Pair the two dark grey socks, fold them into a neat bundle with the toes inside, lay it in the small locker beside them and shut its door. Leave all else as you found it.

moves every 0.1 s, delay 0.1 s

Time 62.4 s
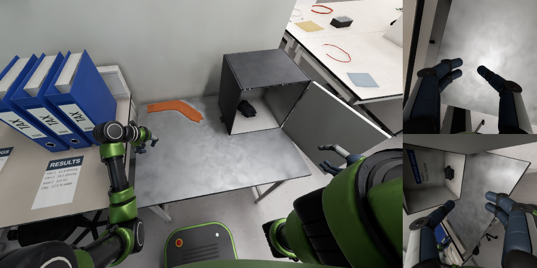C556 R620639315472566570539574445055t500463645i512536646m488536647e570656254 L437664344497598517588494547027t500522645i512479647m488479646e438656254 E490555

R540472442
R543473450501499501500
R546475461
R551478480501499500500
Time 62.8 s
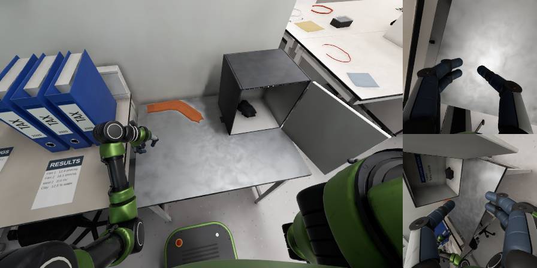C556 R633630299471565570539575447055t500463645i512536646m488536647e585652251 L437664344497598517588494547027t500522645i512479647m488479646e438656255 E490555

R556481498
R561484514
R563486524
R562487530
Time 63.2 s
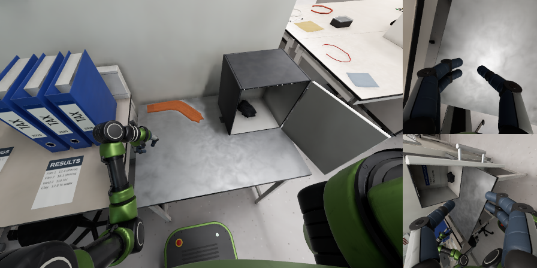C556 R651625298469564570539576448055t500463645i512536646m488536647e602644251 L437664344497598517588494547027t500522645i512479647m488479646e438656255 E490555

R558488533
R543490535
R526492537
R504495539
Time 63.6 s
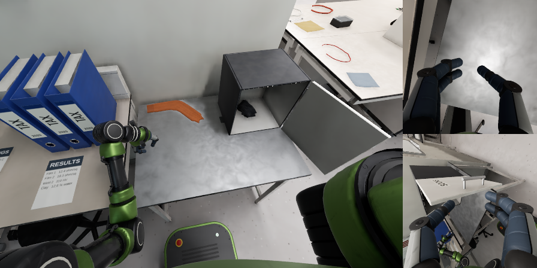C556 R668622308469564570539576448055t500463645i512536646m488536647e614634256 L436664344497598517588494547027t500522645i512479647m488479646e438656255 E490555

R487497541
R476498541
R472499538
R478499527
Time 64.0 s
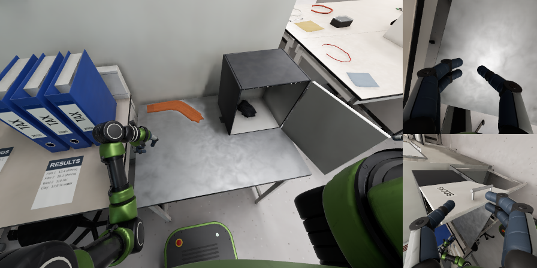C556 R665621321470565570539575447055t500463645i512536646m488536647e611636262 L436664344497598517588494547027t500522645i512479647m488479646e438656254 E490555

hold
hold
hold
hold
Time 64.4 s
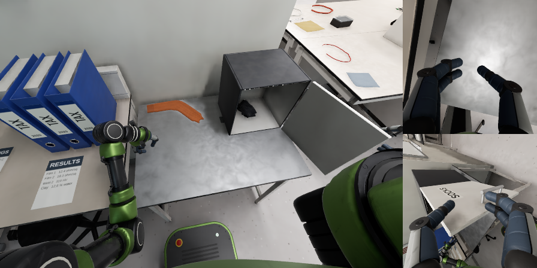C556 R661621327470565570539575447055t500463645i512536646m488536647e609638263 L437664344497598517588494547027t500522645i512479647m488479646e438656254 E490555

hold
R484499501500499500500
R469499502
R453499499501498500500
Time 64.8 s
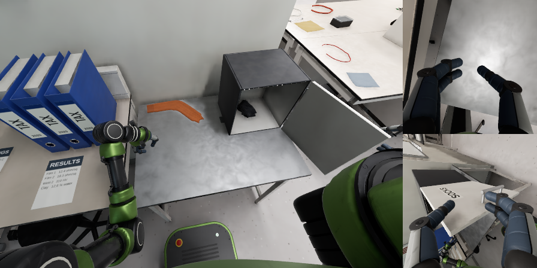C556 R659621327470565570539575447055t500463645i512536646m488536647e607639263 L436664344497598517588494547027t500522645i512479647m488479646e438656254 E490555

R444499494501497500500
R438499491501496501500
R436499491501496501500
R435499495501496501500
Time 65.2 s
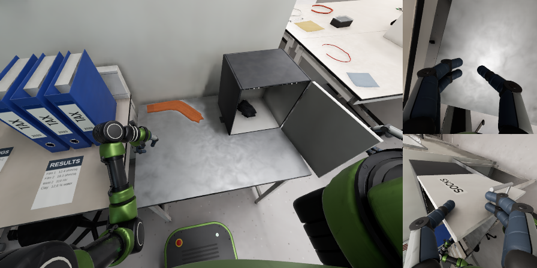C556 R642621326468564570541576449055t500463645i512536646m488536647e595647262 L437664344497598517588494547027t500522645i512479647m488479646e438656254 E490555

R434499499502496501500
R434499504502495501500
R435499509502495501500
R436499514501495500500
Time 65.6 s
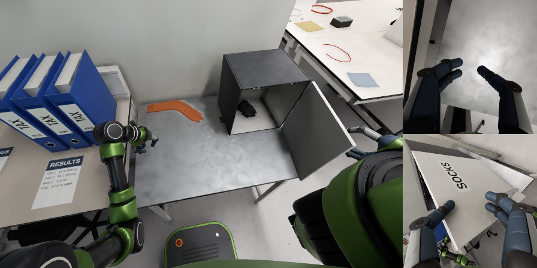C556 R622621326465563569542577452055t500463645i512536646m488536647e582653261 L437664344497598517588494547027t500522645i512479647m488479646e438656254 E490555

R438499518501496501500
R439499522502496501500
R440499526
R442499529502497501500
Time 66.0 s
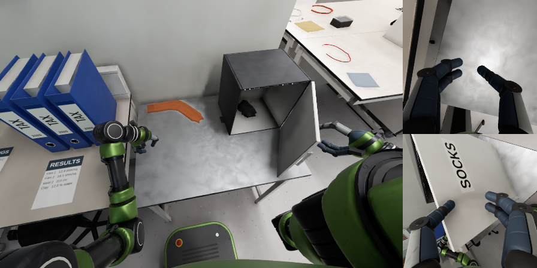C556 R603621332462562568544577454055t500463645i512536646m488536647e570656260 L437664344497598517588494547027t500522645i512479647m488479646e438656254 E490555

R444499532
R447499536
R451499539501499501500
R456500540
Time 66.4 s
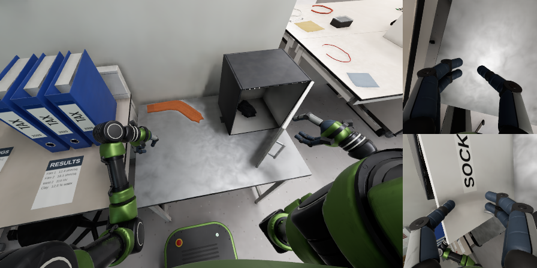C556 R586621343460561568544578456055t500463645i512536646m488536647e562657260 L437664344497598517588494547027t500522645i512479647m488479646e438656254 E490555

R462499540501499502500
R469500537
R475499535
R480499531
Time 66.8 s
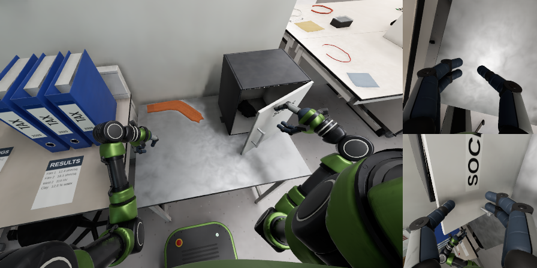C556 R574621355458560568544579457055t500463645i512536646m488536647e561657262 L437664344497598517588494547027t500522645i512479647m488479646e438656254 E490555

R484499529
R487499526501500501500
R490499523
R492499521
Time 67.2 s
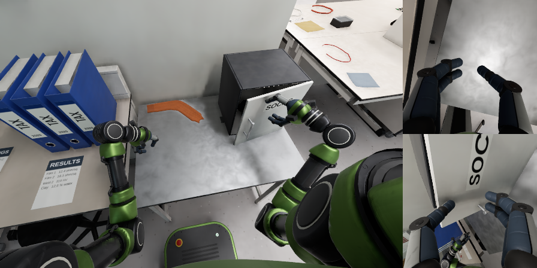C556 R569621365458560568543579457055t500463645i512536646m488536647e562657266 L437664344497598517588494547027t500522645i512479647m488479646e438656254 E490555

R493499520501500500500
R493499519
R494500517501500500500
R495499512
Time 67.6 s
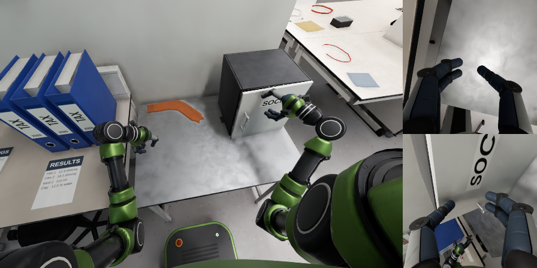C556 R567621371457559568543580457055t500463645i512536646m488536647e563656269 L437664344497598517588494547027t500522645i512479647m488479646e438656254 E490555

hold
hold
hold
hold
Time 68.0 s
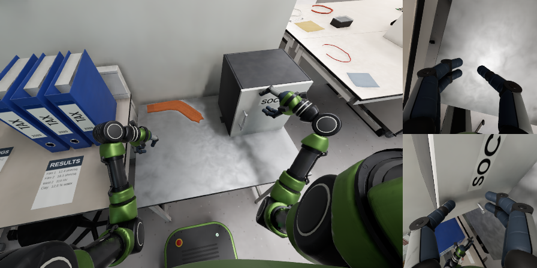C556 R566621374457559569543580458054t500464645i512536646m488536647e563656270 L437664344497598517588494547027t500522645i512479647m488479646e438656254 E490555

R499499502
R499499505
Rt500498501
hold
R500501504t500495501
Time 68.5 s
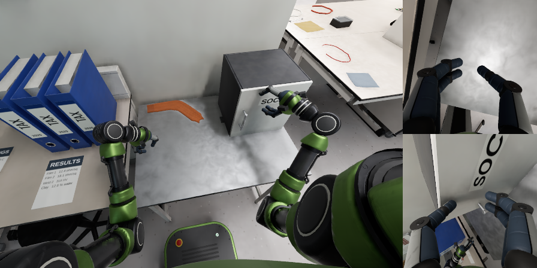C556 R566620375457558569543580459052t500467645i512536646m488536647e563656271 L437664344497598518588494547027t500522645i512479647m488479646e438656255 E490555

Rt500494501
Rt500493501
Rt500492501
R501503501
R503508486t500491502
R506514469t500490502
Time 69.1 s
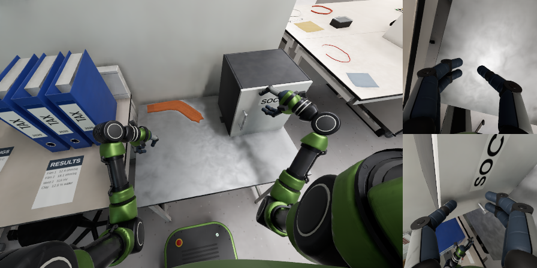C556 R566621375457558569543580459053t500466645i512536646m488536647e563656271 L437664344497598518588494547027t500522645i512479647m488479646e438656255 E490555

R508518453
R509518443t500502499
R509519439t500505499
R509519442t500505499
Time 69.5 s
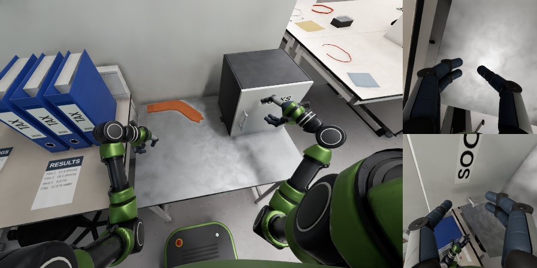C556 R568626361457559569543580458059t500459646i512536646m488536647e556658257 L437664344497598517588494547027t500522645i512479647m488479646e438656254 E490555

R506514458
hold
R501503490
hold
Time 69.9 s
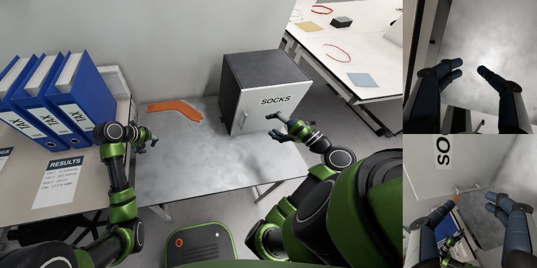C556 R570631349458559569543580458056t500463646i512536646m488536647e551658251 L437664344497598517588494547027t500522645i512479647m488479646e438656255 E490555

hold
hold
hold
hold
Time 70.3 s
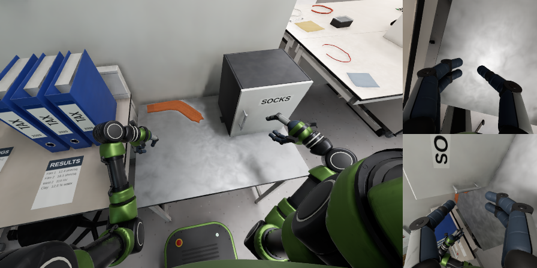C556 R570631348457559569543580458056t500463646i512536646m488536647e551658251 L437664344497598517588494547027t500522645i512479647m488479646e438656254 E490555

hold
R500500499
hold
hold
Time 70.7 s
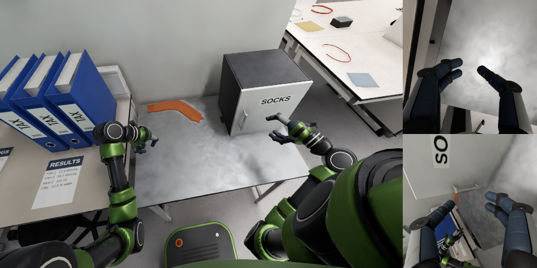C556 R571631348457559569543580458056t500463646i512536646m488536647e551658251 L437664344497598517588494547027t500522645i512479647m488479646e438656254 E490555

hold
hold
hold
hold
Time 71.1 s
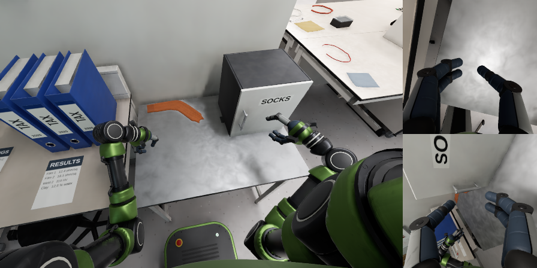C556 R571631348457559569543580458056t500463646i512536646m488536647e551658251 L437664344497598517588494547027t500522645i512479647m488479646e438656254 E490555

done
